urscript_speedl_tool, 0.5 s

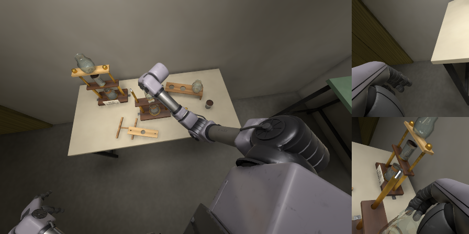R -169 632 444, 0 100 0, -81 0 59, 47, tips 15 16 124, 23 78 125, 5 79 126, -13 72 122, -33 72 109. L -600 737 -144, 0 100 0, 81 0 -59, 96, tips 15 12 123, 26 -105 124, 5 -106 125, -16 -106 122, -40 -102 103. Base. Camera 932, 0 92 39, 100 0 0

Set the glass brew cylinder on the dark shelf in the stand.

speedl(in_tool([0.000, -0.001, 0.051, -0.02, -0.01, 0.00]), a=5) # right
rq_move(168) # right
set_thumb([0.000, 0.000, 0.000]) # right
set_index([0.000, 0.000, 0.000]) # right
set_middle([0.000, 0.000, 0.000]) # right
set_ring([0.000, 0.000, 0.000]) # right
set_little([0.000, 0.000, 0.000]) # right
speedl(in_tool([0.000, 0.000, 0.000, 0.00, 0.00, 0.00]), a=5) # left
rq_move(0) # left
set_thumb([0.000, 0.000, 0.000]) # left
set_index([0.000, 0.000, 0.000]) # left
set_middle([0.000, 0.000, 0.000]) # left
set_ring([0.000, 0.000, 0.000]) # left
set_little([0.000, 0.000, 0.000]) # left
set_base([0.000, 0.000, 0.000])
